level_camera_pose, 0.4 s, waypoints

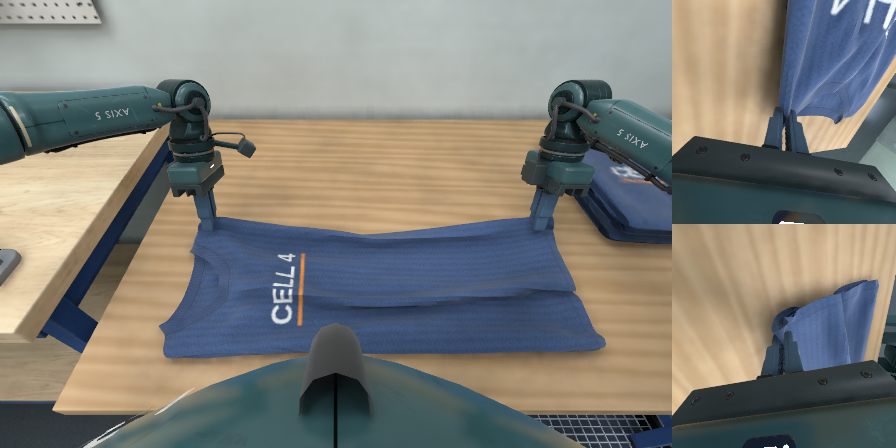R 373 424 386, -1 94 -35, 0 -35 -94, 4. L -232 423 383, 1 94 -35, 0 -35 -94, 6. Base. Head 0 48. Camera 1280, 0 74 67, 100 0 0
R593606346499594465500465406004 L442606346501594465500465406006 B500500500 E500500

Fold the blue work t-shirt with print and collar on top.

R593611354499591459500459409001 L442611353501591459500459409007
